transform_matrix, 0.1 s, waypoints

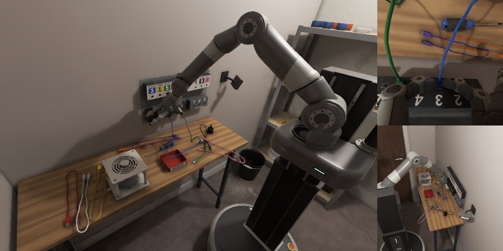R 277 -682 985, 6 -42 -91, 100 4 5, 9, tips 0 -18 156, 30 127 155, 0 14 160, -30 126 156. Base. Camera 784 146 1562, -53 -64 -55, -80 60 7
matrix: -0.014 0.998 0.057 0.277 0.909 0.036 -0.416 -0.682 -0.417 0.047 -0.908 0.985; gripper: 0.009; thumb: 0.000 -0.018 0.156; index: 0.030 0.127 0.155; middle: 0.000 0.014 0.160; ring: -0.030 0.126 0.156
base: 0.000 0.000 0.000

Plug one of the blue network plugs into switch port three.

matrix: -0.028 0.998 0.064 0.275 0.908 0.052 -0.415 -0.691 -0.417 0.047 -0.908 0.984; gripper: 0.000; thumb: 0.000 -0.009 0.151; middle: 0.000 0.000 0.152; ring: -0.030 0.126 0.155
